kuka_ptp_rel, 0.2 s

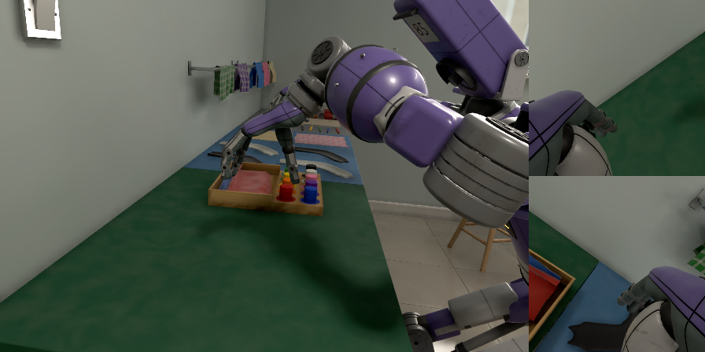R joints 140 77 -78 86 85 -76 9, 565 -464 193, 2 0 -100, 100 0 2, 96, tips 15 -12 123, 21 106 124, 4 106 125, -13 107 122. L joints 138 56 -77 115 72 -87 57, 557 196 185, 2 0 -100, -100 0 -2, 96, tips 15 12 123, 21 -102 125, 4 -106 125, -13 -107 122. Torso joints 237. Base. Camera 467 855 385, 12 -95 -29, -99 -14 6

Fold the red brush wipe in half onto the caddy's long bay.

END
